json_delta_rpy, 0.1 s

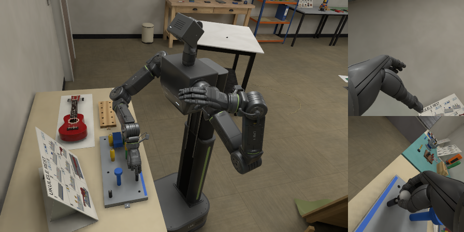R 393 159 916, 0 0 -100, 26 96 0, 9, tips 13 28 104, 21 50 105, 6 48 105, -8 36 47, -18 35 43. L 312 383 1431, 56 -64 -53, -66 4 -75, 81, tips 13 10 103, 18 -89 104, 3 -90 105, -11 -90 102, -24 -88 86. Base. Camera 732 907 1844, -46 -67 -58, -85 51 9

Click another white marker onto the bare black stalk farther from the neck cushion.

{"right": {"position": {"x": 0.2, "y": -0.1, "z": -1.0}, "rotation": {"roll": 0.4, "pitch": -0.1, "yaw": 0.0}, "grip": 0.00}}
